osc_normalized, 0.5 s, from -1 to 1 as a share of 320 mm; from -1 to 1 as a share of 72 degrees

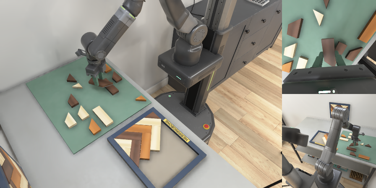R 556 -141 80, 0 0 -100, -86 -51 0, 38. Base. Camera 889 605 855, -42 -52 -74, -78 63 0

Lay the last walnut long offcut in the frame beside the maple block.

[-0.083, 0.457, 0.000, -0.003, -0.001, 0.450, 0.47, 0.000, 0.000, 0.000]
